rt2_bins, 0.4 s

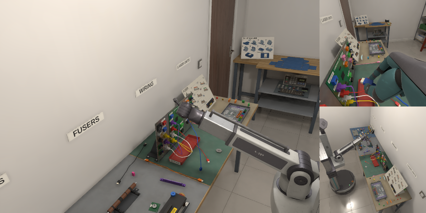R 669 -184 1191, 52 -38 -77, -59 -81 0, 0, tips 18 36 122, 16 62 122, 7 32 70, -8 29 64, -17 31 57. Base. Camera 315 1066 1964, 34 -81 -47, -94 -35 -6

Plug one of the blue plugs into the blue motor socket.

0 162 130 72 128 129 177 255 128 132 126 129 123 126 128 128 128 128 128 128 128 128 128 128 128 128
